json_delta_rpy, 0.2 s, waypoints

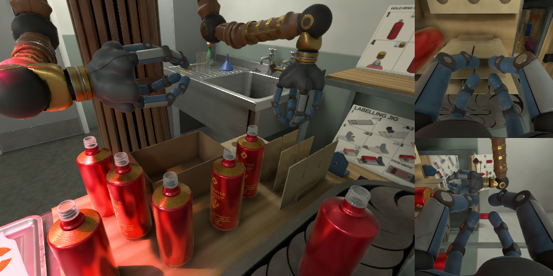R 574 -47 414, -5 100 0, 71 4 71, 30, tips 0 -25 179, 25 0 179, 0 25 179, -25 0 179. L 628 332 230, -1 0 -100, -74 67 1, 29, tips 0 25 179, 25 0 179, 0 -24 179, -25 0 179. Base. Camera 1022 -260 519, -73 48 -49, 54 84 1

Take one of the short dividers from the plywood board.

{"right": {"position": {"x": -0.1, "y": -0.1, "z": 0.0}, "rotation": {"roll": 0.0, "pitch": 0.1, "yaw": 0.0}, "thumb": {"thumb_x": 0.0, "thumb_y": 0.2, "thumb_z": -0.1}, "index": {"index_x": 0.3, "index_y": -0.1, "index_z": 0.4}, "middle": {"middle_x": 0.0, "middle_y": 0.4, "middle_z": 0.4}, "ring": {"ring_x": -0.4, "ring_y": -0.1, "ring_z": 0.2}}, "left": {"position": {"x": -1.7, "y": -0.1, "z": -34.8}, "rotation": {"roll": 0.2, "pitch": -0.5, "yaw": 0.1}, "thumb": {"thumb_x": 0.0, "thumb_y": -0.5, "thumb_z": 0.1}, "index": {"index_x": 0.3, "index_y": -0.1, "index_z": 0.2}, "middle": {"middle_x": 0.0, "middle_y": -0.3, "middle_z": 0.2}, "ring": {"ring_x": -0.3, "ring_y": -0.1, "ring_z": 0.1}}, "base": {"forward": 0.1, "left": 0.2, "turn_left": 0.0}}
